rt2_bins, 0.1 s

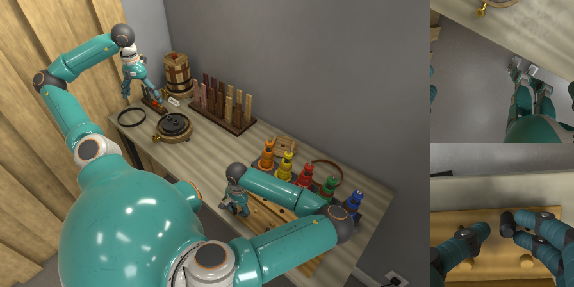R 321 -69 856, 1 0 -100, 0 100 0, 22, tips 0 -20 145, 12 20 146, -12 18 147. L 306 398 1173, 0 0 -100, 42 -91 0, 126, tips 0 75 145, 12 -74 147, -12 -74 147. Base. Camera -46 -370 1726, 47 51 -72, 70 -72 -5

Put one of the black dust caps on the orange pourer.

0 128 128 127 128 128 128 225 128 130 128 128 126 128 128 127 128 128 128 128 128 128 128 0 128 128 128 128 128 128 128 128 128 128 128 128
